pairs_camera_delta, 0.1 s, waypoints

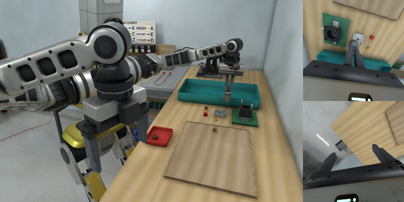R -61 96 441, 3 91 42, 69 -32 65, 110. L 384 -66 1098, 2 91 42, -94 -12 31, 7. Base. Camera 1369, -3 -91 -42

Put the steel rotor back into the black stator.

R: position x=+0 y=+0 z=+0 | L: position x=+55 y=-14 z=-34 rotation rx=+0.0 ry=+0.2 rz=-0.3 grip=-7 | base forward=+0 left=+0 turn_left=+0.0
